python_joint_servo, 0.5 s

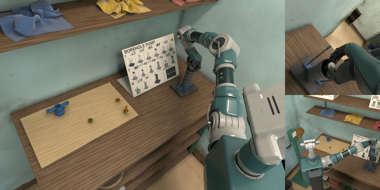R joints -1 112 -51 52 -58 101 -32, 124 -731 185, 0 0 -100, -91 42 0, 23, tips 13 28 124, 24 65 125, 6 66 124, -9 40 61, -21 39 56. Torso joints 768. Base. Camera 340 260 886, 4 -69 -72, -98 -18 12
arm.servo_j([-0.010, 1.951, -0.888, 0.906, -1.010, 1.763, -0.559])
arm.gripper.move(0.023)
arm.move_thumb(0.013, 0.028, 0.124)
arm.move_index(0.024, 0.065, 0.125)
arm.move_middle(0.006, 0.066, 0.124)
arm.move_ring(-0.009, 0.040, 0.061)
arm.move_little(-0.021, 0.039, 0.056)
torso.move(0.768)
base.move(0.000, 0.000, 0.000)

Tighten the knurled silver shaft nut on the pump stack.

arm.servo_j([0.213, 2.217, -1.130, 1.501, -1.391, 1.187, -1.050])
arm.gripper.move(0.022)
arm.move_thumb(0.015, 0.028, 0.125)
arm.move_index(0.024, 0.064, 0.126)
arm.move_middle(0.006, 0.064, 0.125)
arm.move_ring(-0.010, 0.040, 0.066)
arm.move_little(-0.021, 0.039, 0.060)
